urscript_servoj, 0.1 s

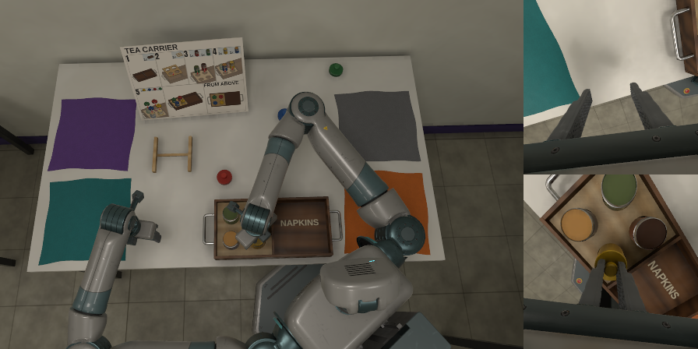R joints 97 8 -87 129 97 -88 117, 351 41 120, 0 0 -100, 8 -100 0, 21. L joints 98 54 -87 108 97 -97 7, 569 315 159, 0 0 -100, -74 -67 0, 67. Torso joints 636. Base. Camera 170 171 1417, 24 -20 -95, -64 -77 0
servoj([1.6975, 0.1375, -1.5263, 2.2578, 1.7015, -1.5358, 2.0391]) # right
rq_move(214) # right
servoj([1.7093, 0.9424, -1.5161, 1.8863, 1.6965, -1.7003, 0.1152]) # left
rq_move(121) # left
set_torso([0.636])
set_base([0.000, 0.000, 0.0000])

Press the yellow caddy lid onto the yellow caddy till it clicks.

servoj([1.6988, 0.1371, -1.5249, 2.2563, 1.7038, -1.5364, 2.0382]) # right
rq_move(255) # right
servoj([1.7085, 0.9425, -1.5165, 1.8865, 1.6959, -1.6995, 0.1152]) # left
